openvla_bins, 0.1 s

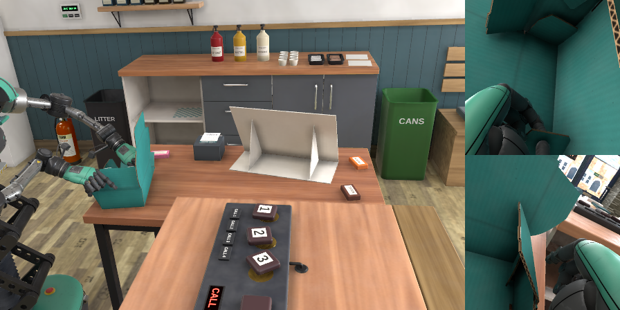R -463 126 1500, 45 74 50, 88 -25 -41, 71, tips 15 -12 123, 16 105 124, 6 44 75, -10 40 67, -21 39 60. L -368 79 1701, 53 73 43, -49 -15 86, 0, tips 16 -34 107, 19 -49 108, 6 -46 60, -10 -43 56, -22 -42 51. Base. Camera 814, -5 -90 -43

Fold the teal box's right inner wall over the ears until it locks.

134 126 129 126 124 122 190 128 128 128 128 128 128 128 128 128 128 128 128 128 128 128 128 128 128 128 128 128 0 128 128 128 128 128 128 128 128 128 128 128 128 128 128 128 128 128 128
